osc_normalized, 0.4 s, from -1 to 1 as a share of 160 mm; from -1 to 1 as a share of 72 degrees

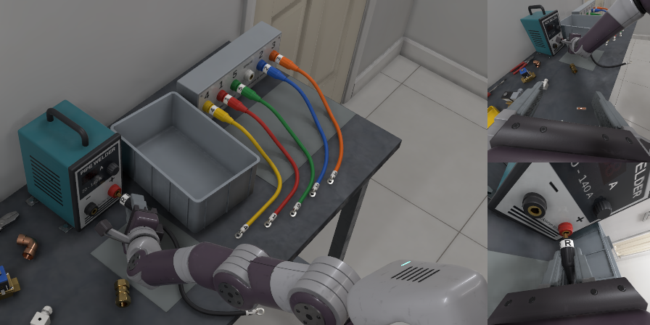R 653 -283 59, 76 -59 -29, 1 -43 90, 23. L 394 77 182, 55 -67 -50, -84 -45 -31, 94. Camera -108 443 1343, 38 -56 -73, -76 -64 9

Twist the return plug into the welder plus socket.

[0.004, -0.006, 0.005, 0.008, -0.001, -0.001, 0.99, 0.000, 0.000, 0.000, 0.000, 0.000, 0.000, -1.00]
